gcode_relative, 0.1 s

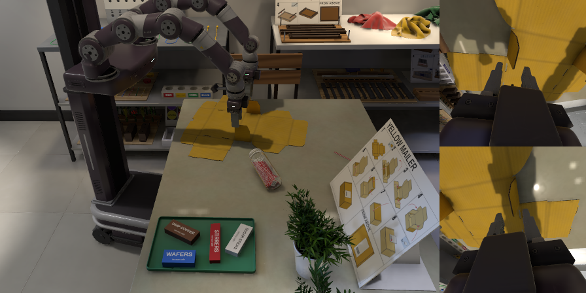R 576 -111 845, -1 16 -99, 0 -99 -16, 39. L 573 115 844, -1 -15 -99, 1 -99 15, 40. Base. Camera 890 -1396 1628, -24 79 -57, 96 27 -3

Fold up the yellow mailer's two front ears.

T1 G91 G1 X-23.8 Y-7.2 Z0.4 A-0.4 B0.5 C-0.5 S60.3
T2 G91 G1 X-24.1 Y7.3 Z-0.2 A0.8 B0.2 C-0.1 S60.2
